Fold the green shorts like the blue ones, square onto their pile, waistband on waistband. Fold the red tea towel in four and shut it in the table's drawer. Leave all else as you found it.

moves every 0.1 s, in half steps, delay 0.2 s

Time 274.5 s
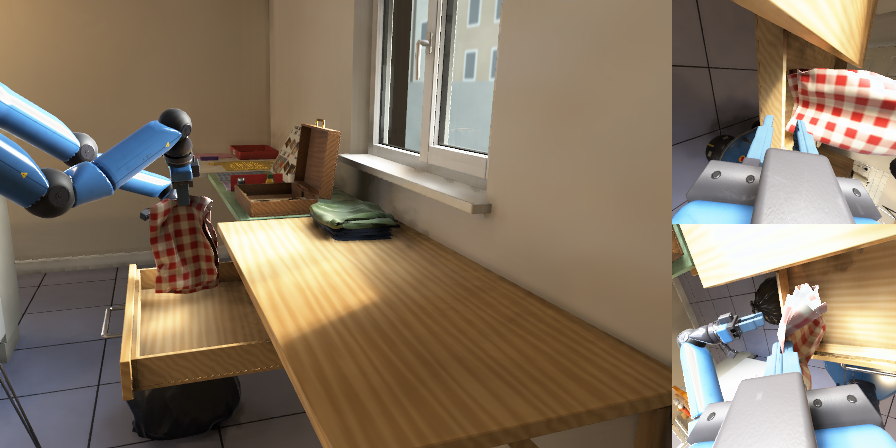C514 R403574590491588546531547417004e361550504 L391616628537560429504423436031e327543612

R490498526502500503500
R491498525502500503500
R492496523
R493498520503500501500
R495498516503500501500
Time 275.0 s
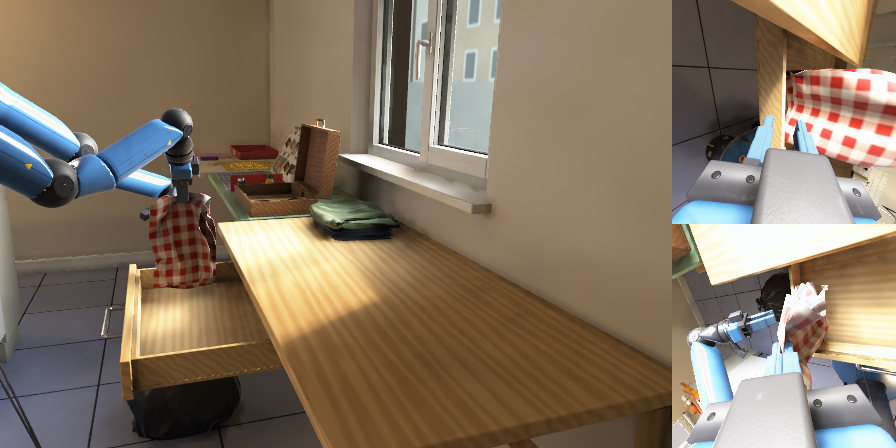C514 R400573597489587548530549418004e361547508 L391616627537560429504423436031e327543612

R496498509
hold
hold
hold
hold
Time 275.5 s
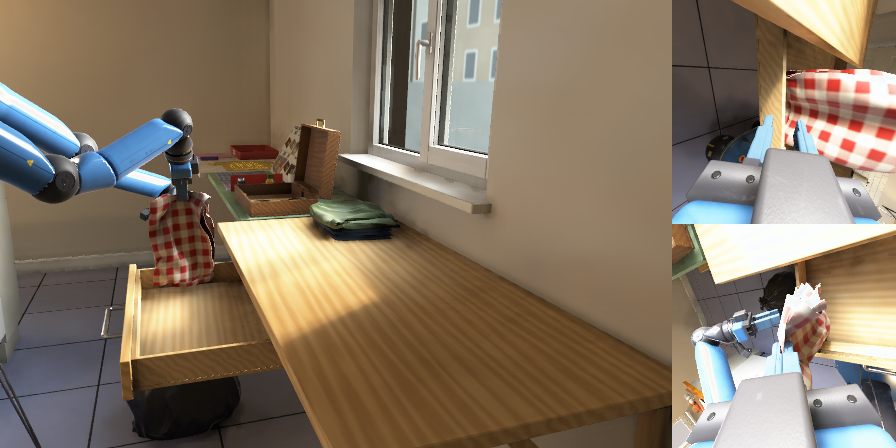C514 R399573600489587549530550419004e361545509 L391616628537560429504423436031e327543612

hold
hold
hold
hold
hold
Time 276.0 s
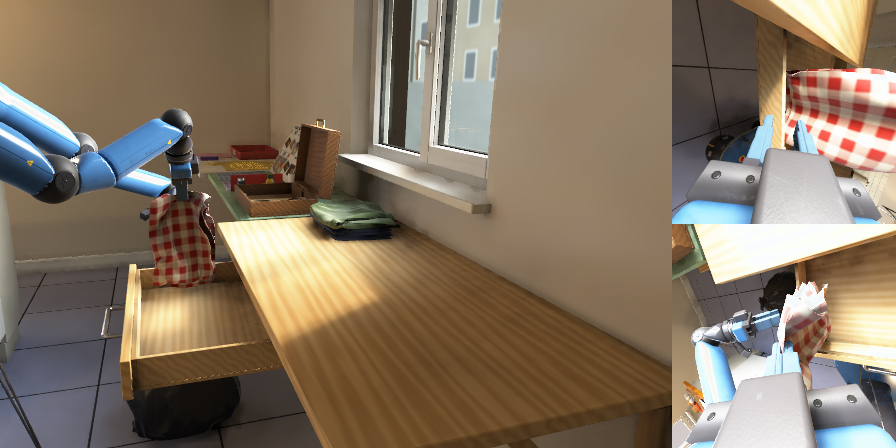C514 R399573600489586549530550419004e361545509 L391616628537560429504423436031e327543612

hold
hold
hold
hold
hold
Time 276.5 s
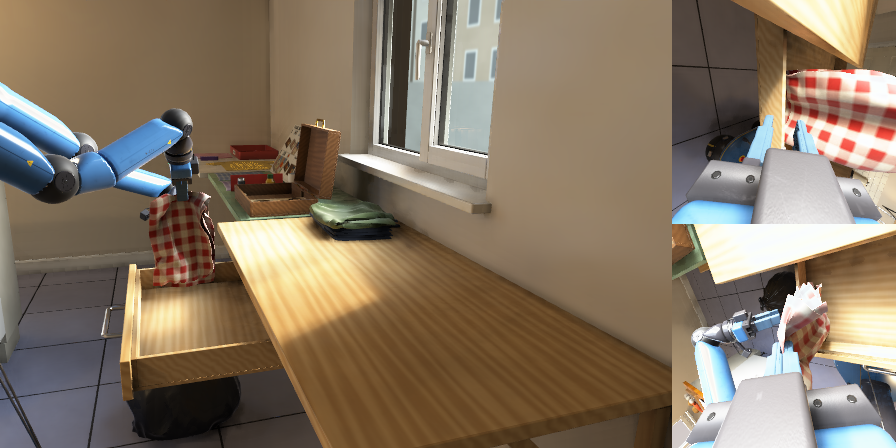C514 R399573600489586549530550419004e361545509 L391616628537560429504423436031e327543612

hold
hold
hold
hold
hold
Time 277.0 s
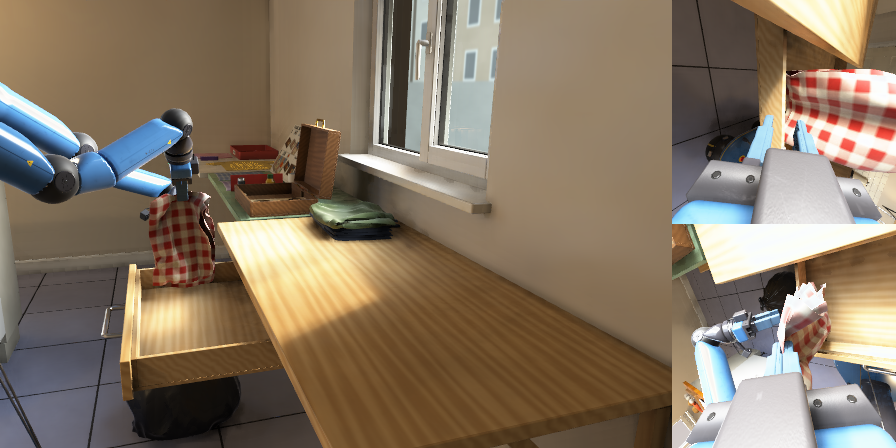C514 R399573600489586549530550419004e361545509 L391616627537560429504423436031e327543612

hold
hold
hold
hold
hold
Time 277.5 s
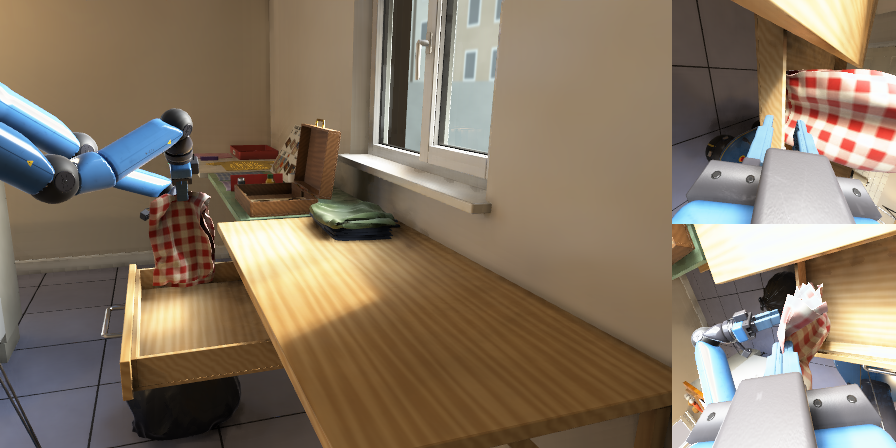C514 R399573600489586549530550419004e361545509 L391616627537560429504423436031e327543612

L493498499503500498500
L484494495507502496500
L476492490509504492500
R499498498 L474490490511504491500
L469490490511506491500
L466490489513506490500
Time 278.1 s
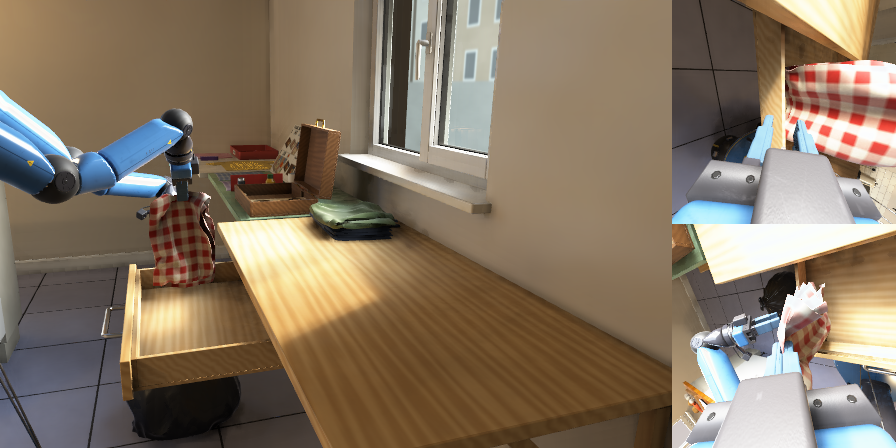C514 R399573600489586549530550419004e361545509 L387615627538563432500427432031e319557602

L465490487515506489500
L462488485516508488500
L459486484517510486500
L458488482519510485500
L458488482519510485500
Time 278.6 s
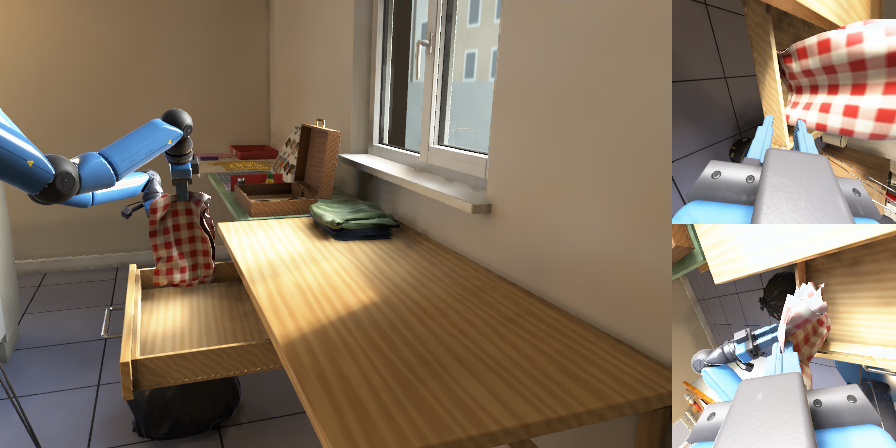C514 R399573600489586549530550419004e361545509 L379612624540568439490437423031e311566593

L458488482522510486500
L457490481523510485500
L459494480522510483500
L462496482523512485500
L465498483525514488500
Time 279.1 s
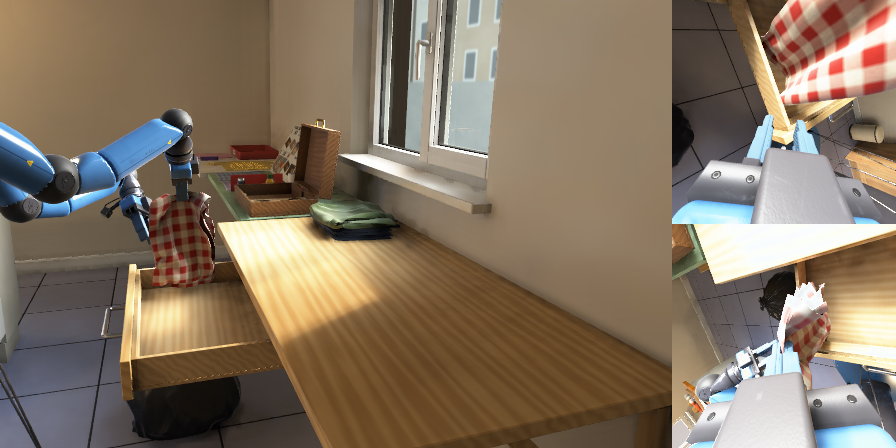C514 R399573600489586549530550419004e361545509 L367609619545573449475456414031e300575580

L467502475526514493500
L470504467525514500500
L474504457526516501500
L476504449528516500500
R497496504503500501500 L478506441528516500500
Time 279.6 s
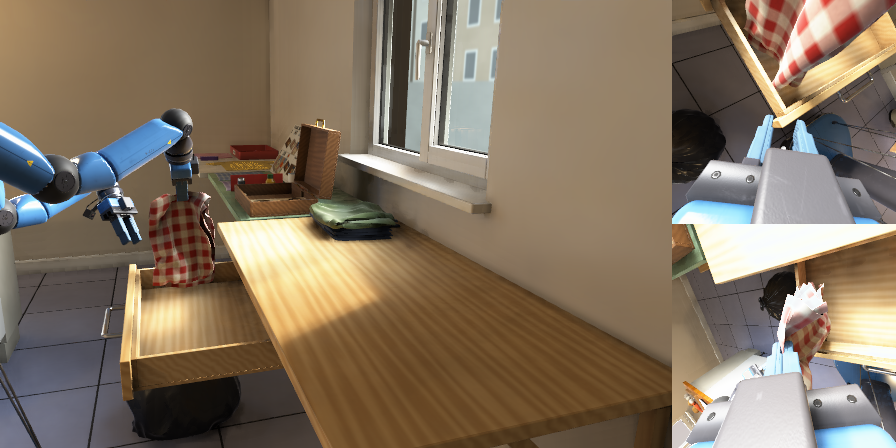C514 R399573600489587549530550419004e361545509 L358609613547580462461480410031e292579567

R494492510 L483506436526516501500
R493492516503500501500 L485506433526516501500
R493490520505500502500 L489506431527514499500
R490490524506498503500 L492506429527514499500
R489490525506498503500 L497506429526516501500
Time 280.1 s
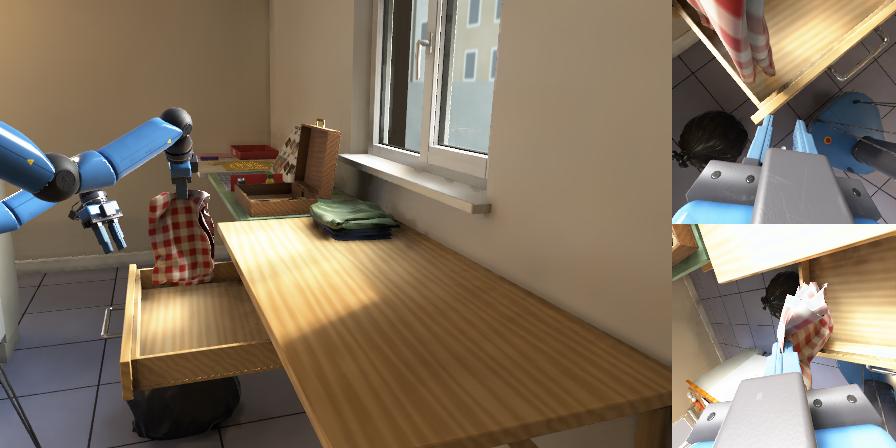C514 R398572602488586550530551420004e361544510 L352610596541589478447503415031e281581549

R488490527508500502500 L499506429526516501500
R487492530508500502500 L502508430527516499500
R487490535508500502500 L505508435527516499500
R487492537508500502500 L509506438527514499500
R486494540511500503500 L514508439525514495500
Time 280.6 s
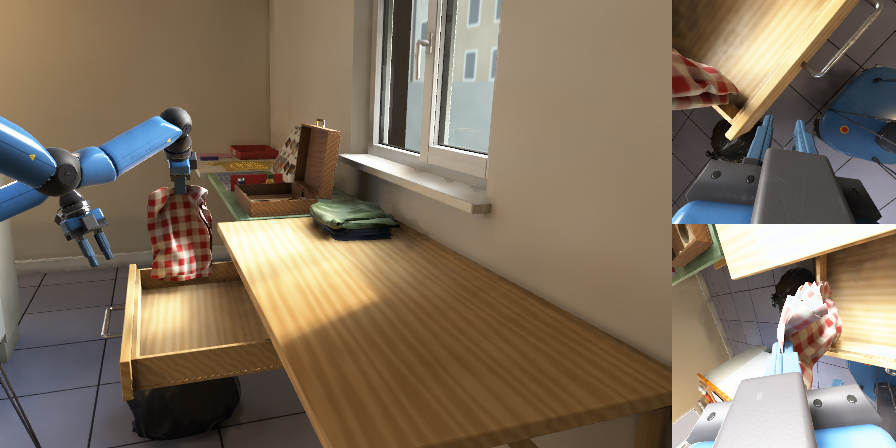C514 R395570610485581556529558424004e361541513 L352613575539592498434526429031e259577541

R484498541511500503500 L520512438522516490500
R485500543508500502500 L525520433520516487500
R484502546508500502500 L527526430521516484500
R484506546508500502500 L525530431521516484500
R486510545508500502500 L525534431521516484500
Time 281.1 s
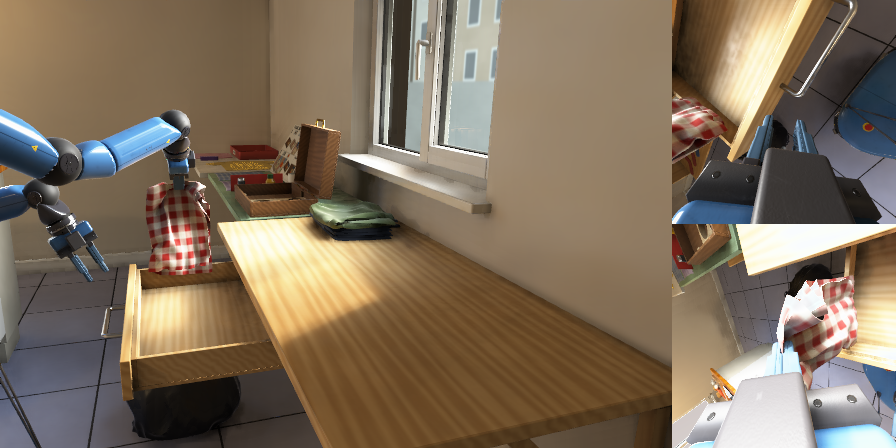C514 R391569621483577562528564428004e360537517 L356616559545589512429544445031e251575552

R490512535508500502500 L523536439518516483500
R491514525508500502500 L518536451517516486500
R493516513507500501500 L514534464515514487500
R497518504 L511532475514512488500
R500524500503500501500 L507532487511508491500
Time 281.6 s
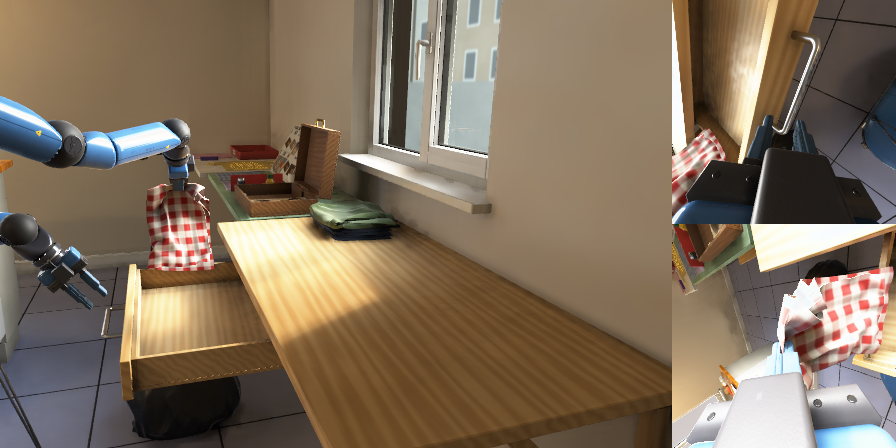C514 R388573632481571568526570434004e359529522 L363626542561576521430565468031e257576567

R501526502 L508530498507506496500
R498526501 L516528505503504498500
R498522501 L525528509
R500520500 L528526509
R500516500501500502500 L523520508
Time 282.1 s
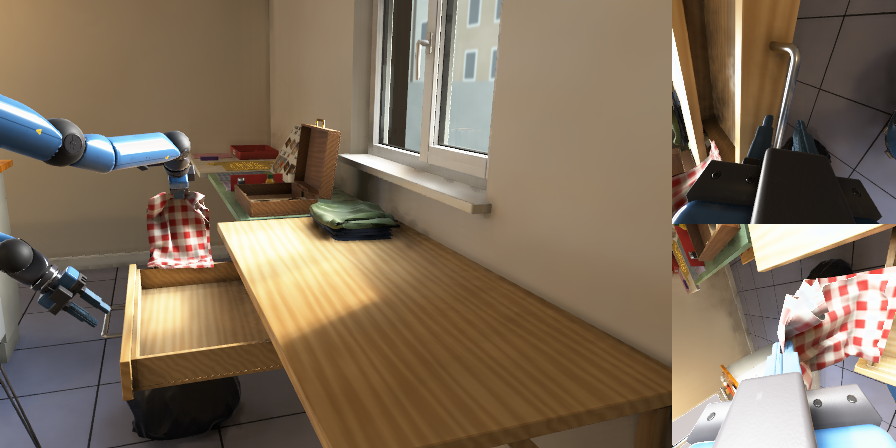C514 R387579632481570569526571435004e360528523 L367634540567571523433571478031e261577566

R500510500 L514510504
hold
R500498500
hold
hold
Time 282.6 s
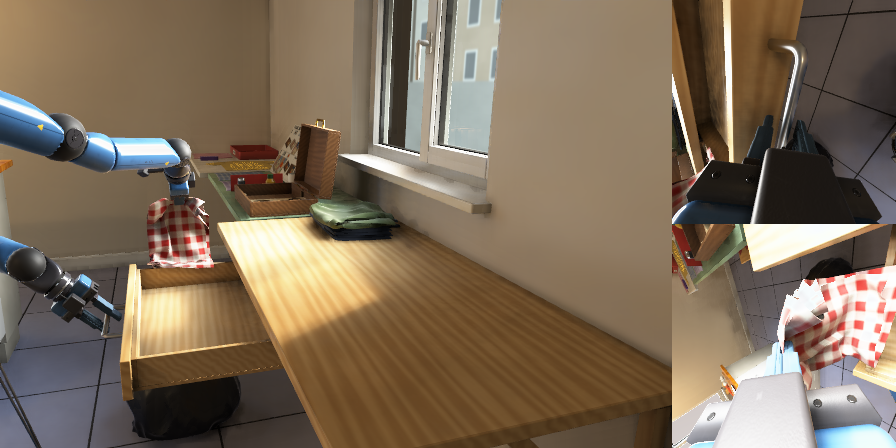C514 R388582632480569569525572435004e360526523 L371638541567571523433571478031e262578563

hold
hold
hold
hold
hold
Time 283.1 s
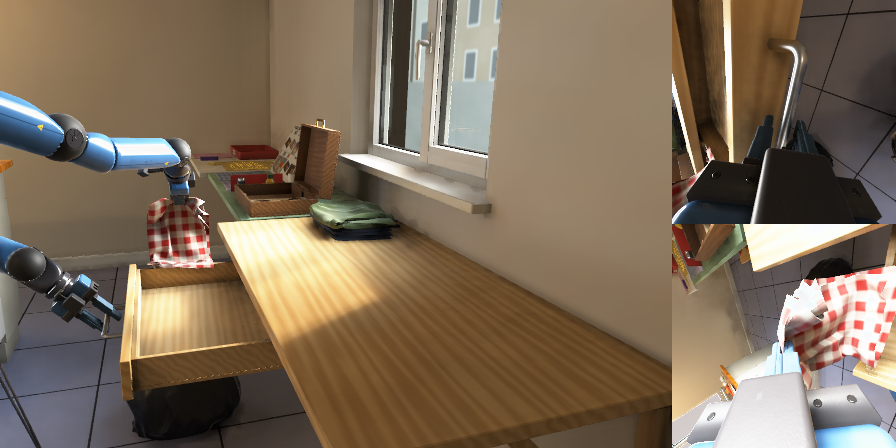C514 R388582632481569569525572435004e360526523 L371638541567571523433571478031e262578563

R498488501
R499476503
R497466504
R498456505
R497450506
R496448509
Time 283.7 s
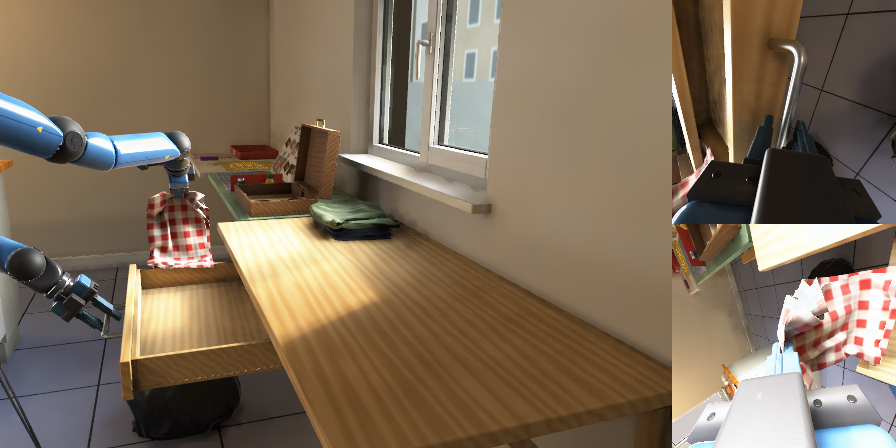C514 R387577633481569569525572435004e360527523 L371638541567571523433571478031e262578563

R496450509
R497452511
R498464508
R498474505
R499486503
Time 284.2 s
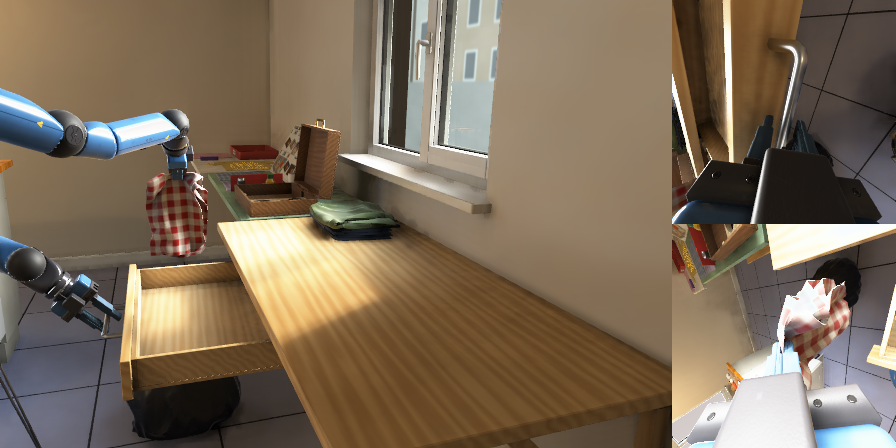C514 R386563636481569569525572435004e360525524 L371638541567571523433571478031e262578563

R500494500
hold
hold
R500506500
R500516500503498501500
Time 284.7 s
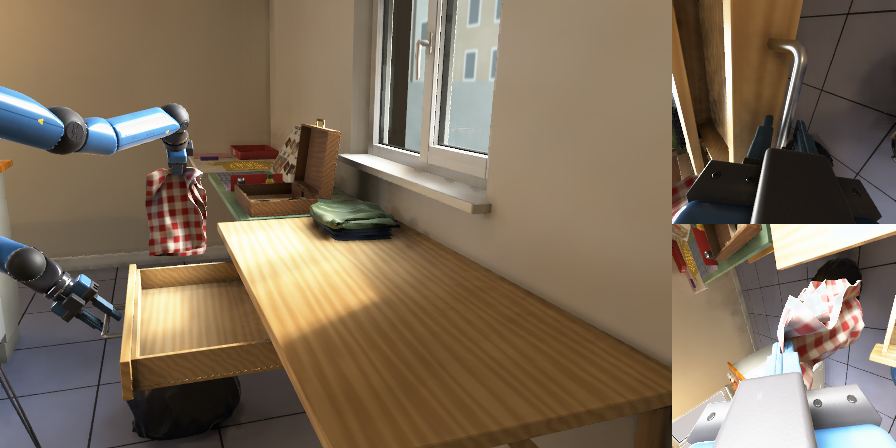C514 R386561636481569569525572435004e360523525 L371638541567571523433571478031e262578563

R500524500
R500530500504500500500
R499534498505500502500
R499538498
R501538497504500500500
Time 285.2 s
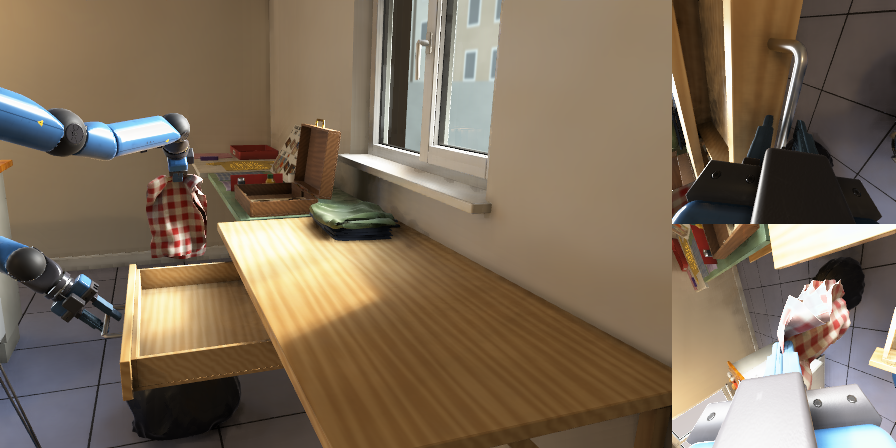C514 R386568636479567571525574437004e360525524 L371638541567571523433571478031e262578563

R502538495505500502500
R503538494
R503532494503500501500
R502524495
R500518496
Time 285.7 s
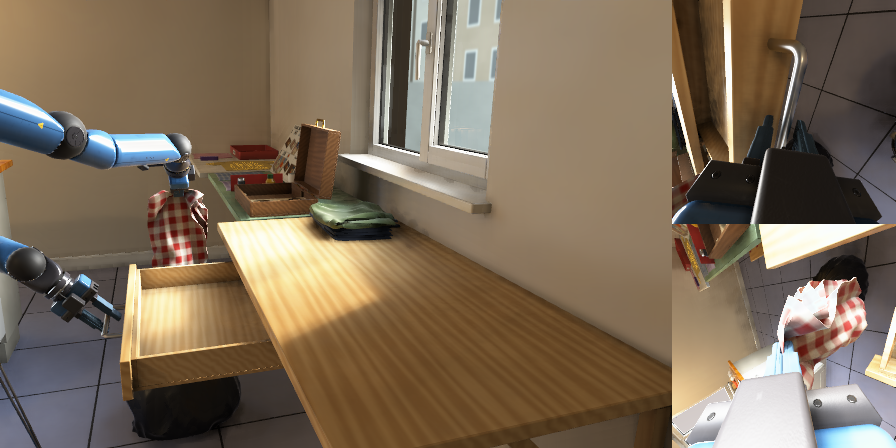C514 R387578635479565573525576440004e361525523 L371638541567571523433571478031e262578563

R501508497
hold
hold
hold
hold
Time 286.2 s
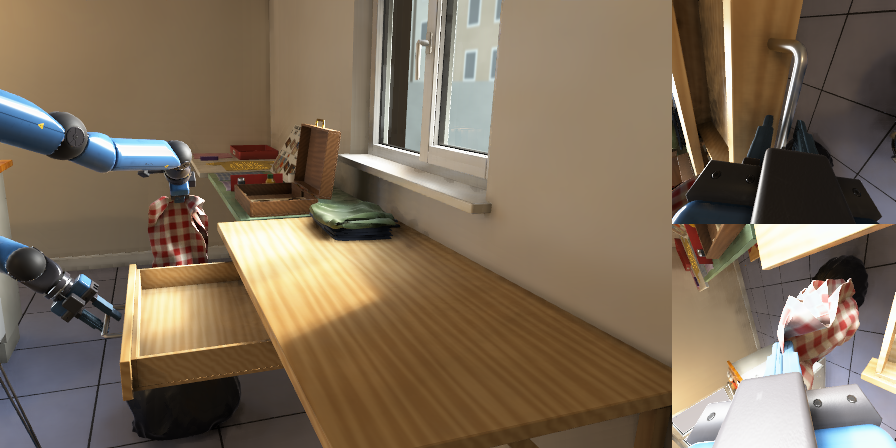C514 R387581634479565573525576440004e361526523 L371638541567571523433571478031e262578563

hold
hold
hold
hold
hold
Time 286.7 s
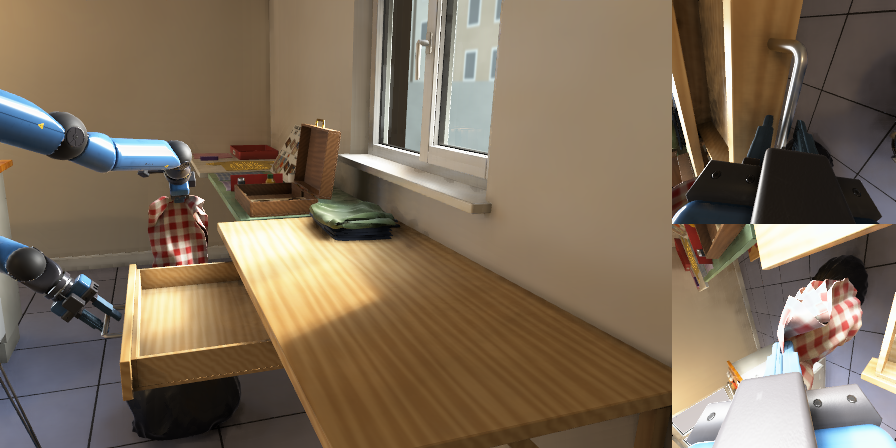C514 R387581634479565573525576440004e361526523 L371638541567571523433571478031e262578563

hold
hold
hold
hold
hold
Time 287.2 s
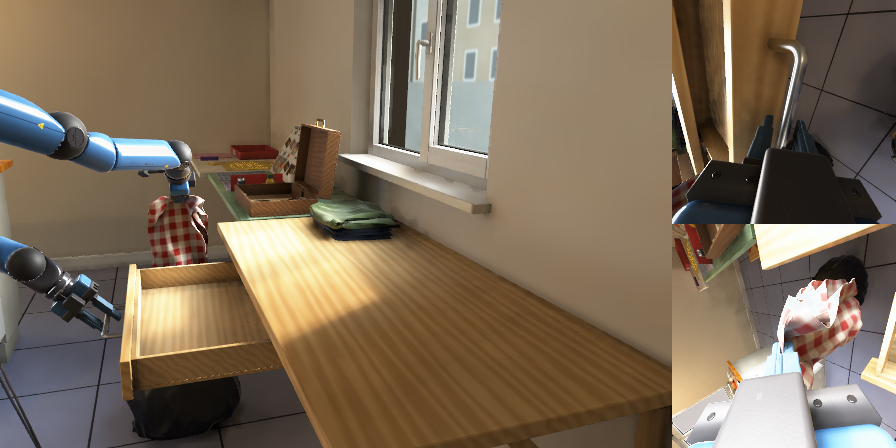C514 R387581634479565573525576440004e361525523 L371638541567571523433571478031e262578563

hold
hold
hold
hold
hold
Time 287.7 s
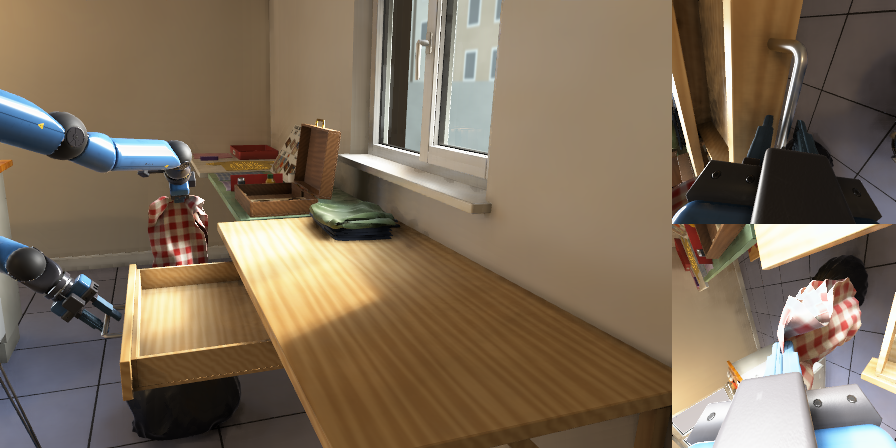C514 R387581634479565573525576440004e361525523 L371638541567571523433571478031e262578563

hold
hold
hold
hold
hold
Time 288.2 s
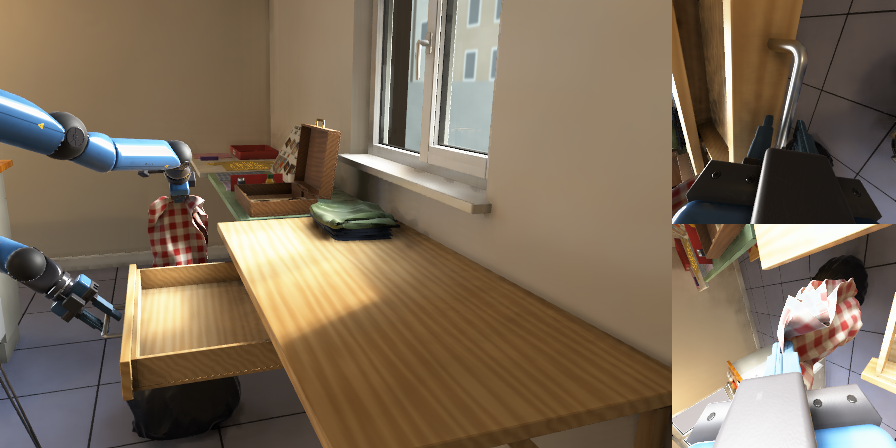C514 R387581634479565573525576440004e361525523 L371638541567571523433571478031e262578563

hold
hold
hold
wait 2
R502502495
R503506489501500502500
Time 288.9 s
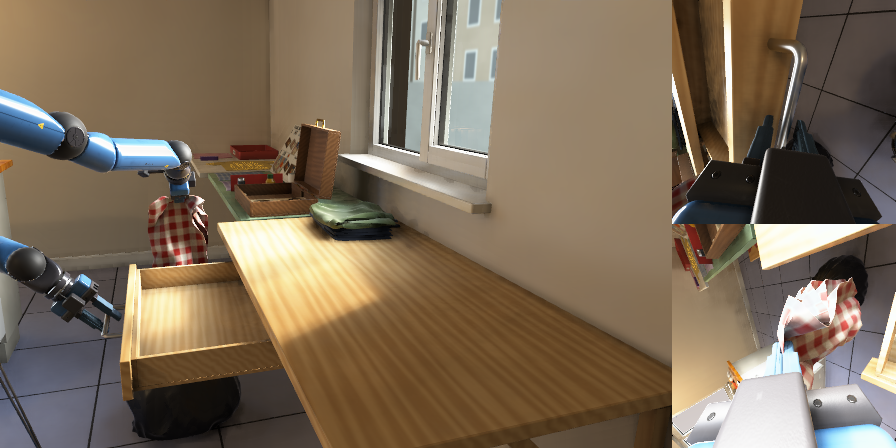C514 R387581634479565573525576440004e361525523 L371638541567571523433571478031e262578563

R506510485
R507510484
R508512482
R507514480
R508516477
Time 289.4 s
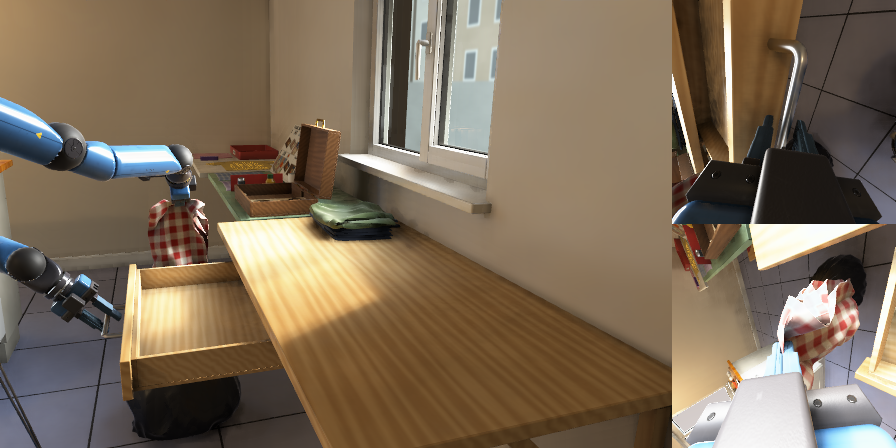C514 R389584630478564573524576440004e361532520 L371638541567571523433571478031e262578563

R509516475
R512516473501500502500
R513516470
R513516465499500503500
R512514464
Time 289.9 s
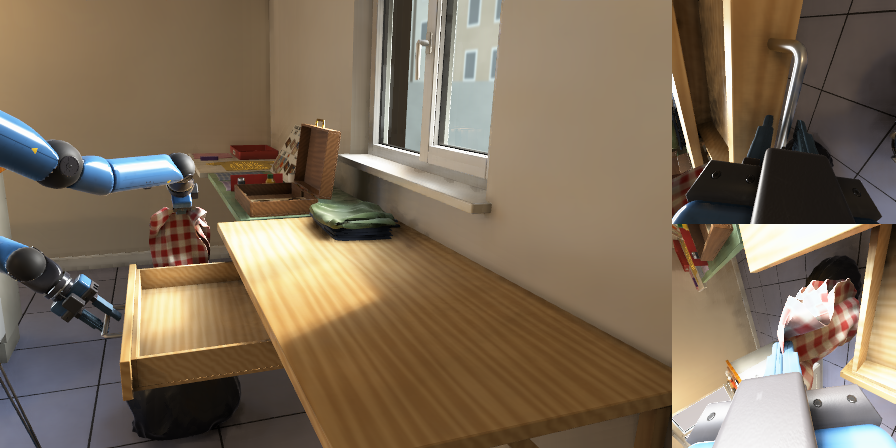C514 R391588623478564574524577440004e361541514 L371638541567571523433571478031e262578563

R512514461
R515514457
R517514456
R517512456499500503500
R515512457
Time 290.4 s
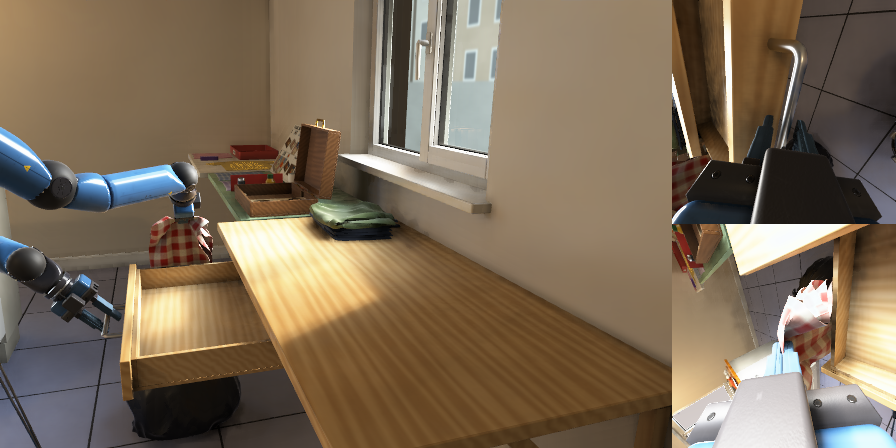C514 R396593612477564573523577440004e361550505 L371638541567571523433571478031e262578563

R517512456
R514512455
R516510454
R514510455
R516510454499500503500
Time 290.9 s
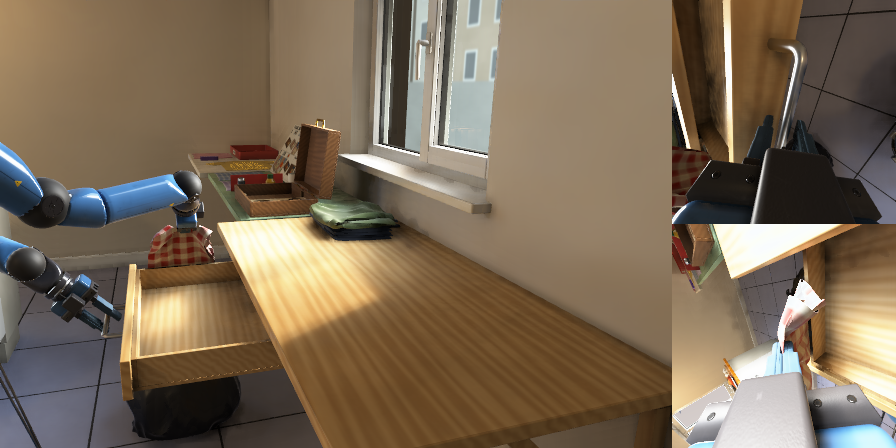C514 R399595601477564573522577440004e361555499 L371638541567571523433571478031e262578563

R514510455
R516512454
R514510455
R516510454
R514510455
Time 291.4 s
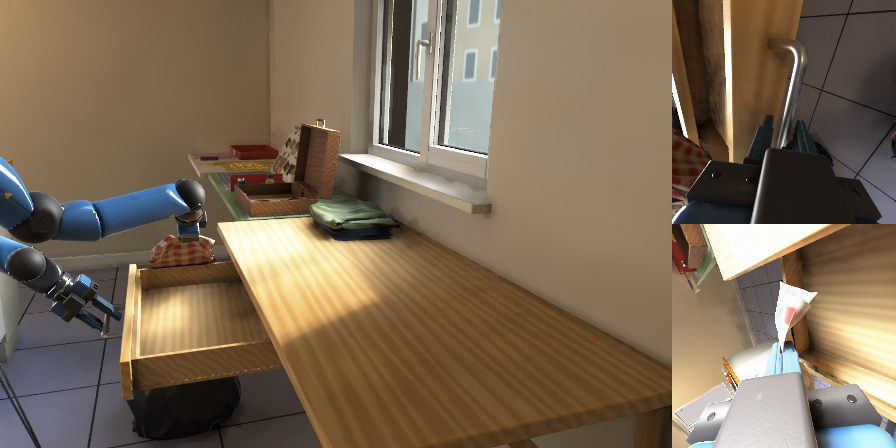C514 R404599587476564573521577440004e360561490 L371638541567571523433571478031e262578563

R514512455499500503500
R514514455
R515516457
R515518457
R513520458
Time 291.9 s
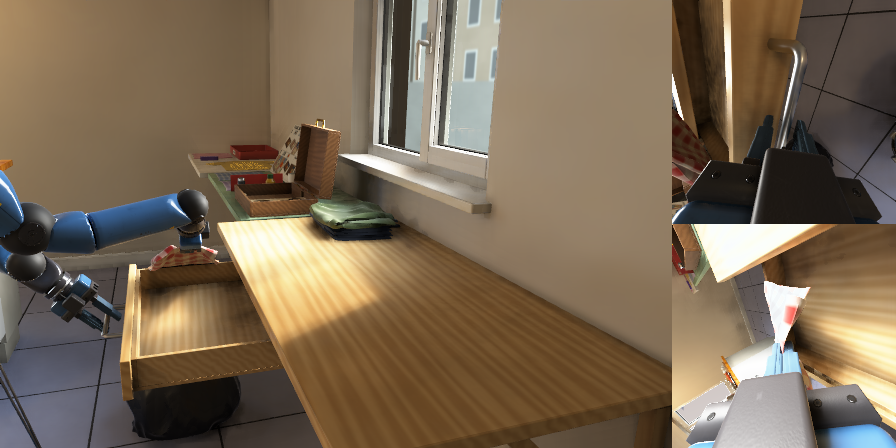C514 R408602576475564573520577439004e360564484 L371638541567571523433571478031e262578563

R513522458502500499500
R512522461503500501500
R512524461
R512526461
R512528464
